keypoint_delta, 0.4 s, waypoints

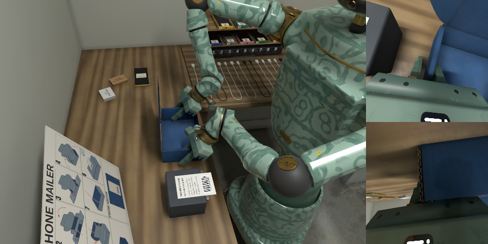R -16 740 763, -67 74 -9, 20 6 -98, 20. L 19 742 546, -59 80 -12, -18 2 98, 24. Base. Camera 766, 2 71 70, 100 -3 0

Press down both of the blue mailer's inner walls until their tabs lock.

R503509496498495478490493518 L497491507499499488499498497 B500500500
